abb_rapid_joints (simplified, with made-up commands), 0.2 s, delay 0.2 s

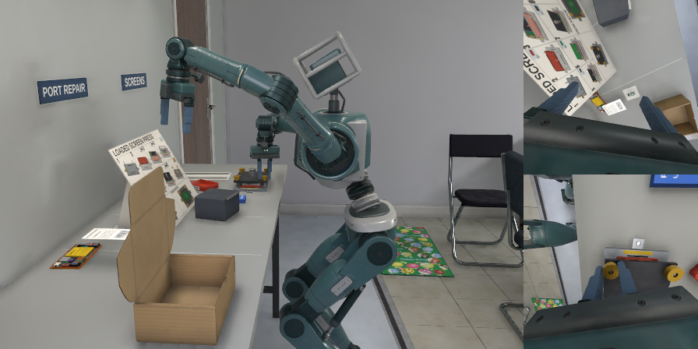R joints 89 49 -79 139 -84 95 -16, 290 -146 59, 2 3 -100, 96 29 3, 26. L joints 145 43 -127 63 -59 104 -120, 493 375 332, 12 -2 -99, -72 69 -10, 110. Torso joints 272. Base. Camera 118 1688 504, 10 -97 -23, -100 -10 -1
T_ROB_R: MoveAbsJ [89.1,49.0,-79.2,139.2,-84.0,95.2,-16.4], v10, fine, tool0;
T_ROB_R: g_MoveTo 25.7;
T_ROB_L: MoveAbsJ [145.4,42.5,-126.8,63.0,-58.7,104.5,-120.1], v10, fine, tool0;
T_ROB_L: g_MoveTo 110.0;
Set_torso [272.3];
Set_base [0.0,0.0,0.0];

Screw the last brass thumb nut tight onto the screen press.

T_ROB_R: MoveAbsJ [91.1,49.3,-81.1,139.1,-83.1,94.5,10.4], v40, fine, tool0;
T_ROB_R: g_MoveTo 17.9;
T_ROB_L: MoveAbsJ [145.4,42.3,-126.7,62.7,-58.6,104.6,-120.1], v10, fine, tool0;
Set_torso [271.2];
Set_base [-0.1,-0.1,0.0];
